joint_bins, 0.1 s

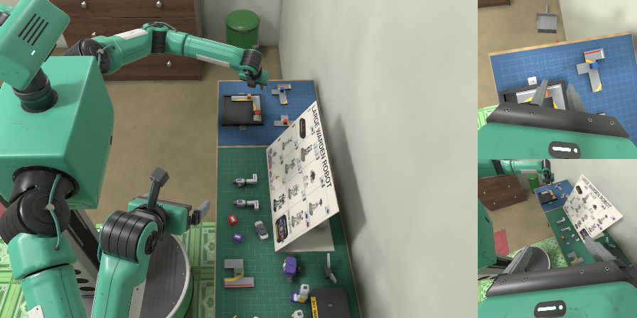R joints 44 62 -1 140 -67 86 -5, 371 -217 464, 27 70 -67, 96 -28 10, 110. L joints 36 60 -43 89 -139 87 91, 595 564 78, 15 40 -91, 94 -35 0, 40. Torso joints 702. Base. Camera 483 -647 1186, 2 60 -80, 100 -3 0

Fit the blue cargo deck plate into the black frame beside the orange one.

128 128 128 128 128 128 128 255 128 130 127 128 129 120 115 92 128 128 128 128
